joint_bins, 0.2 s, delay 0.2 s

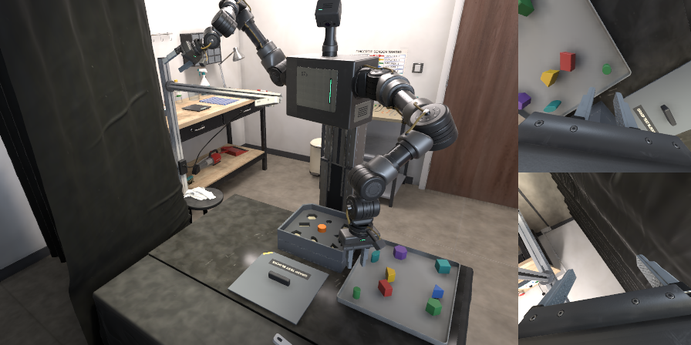R joints 161 32 -147 121 -81 -12 -130, 528 -470 657, 60 -62 -50, 80 44 41, 110. L joints 82 55 -117 85 -56 -2 -2, 484 472 122, 0 0 -100, 83 -55 0, 34. Torso joints 860. Base. Camera 1201 874 815, -58 -69 -43, -75 66 -4

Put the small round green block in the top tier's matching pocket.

128 128 128 128 128 128 128 255 121 124 128 118 135 130 124 79 128 128 128 128
